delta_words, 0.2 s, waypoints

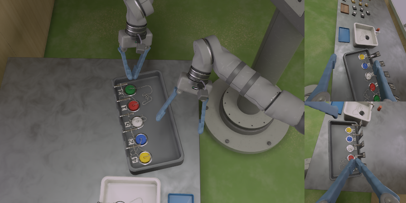R -97 1058 605, -13 89 -44, -92 -27 -27, 0. L 59 1067 432, -31 76 -57, -95 -21 24, 124. Camera 1278, -2 90 43, 100 3 0

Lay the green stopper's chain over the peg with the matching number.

R right 7 down 14 away 1 tipaway 7 ccw 6 tipleft 5 open 8 L right 27 near 28
